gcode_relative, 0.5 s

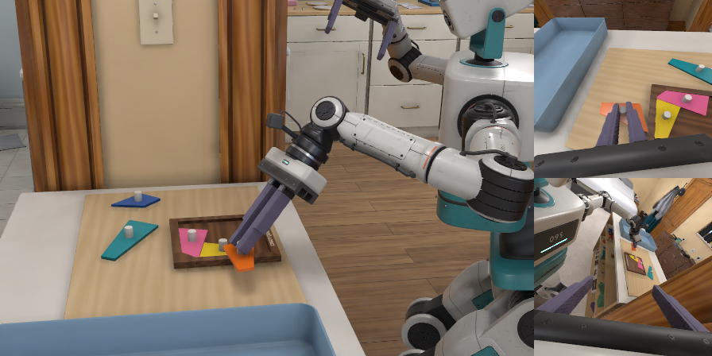R 366 -91 1134, 6 85 -52, 88 20 43, 128. L 427 576 902, 46 48 -75, 71 -70 -1, 15. Base. Camera 79 1603 1427, 27 -90 -35, -96 -29 1

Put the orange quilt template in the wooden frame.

T2 G91 G1 X27.8 Y-33.6 Z6.0 A0.1 B0.0 C-20.7 S0.0
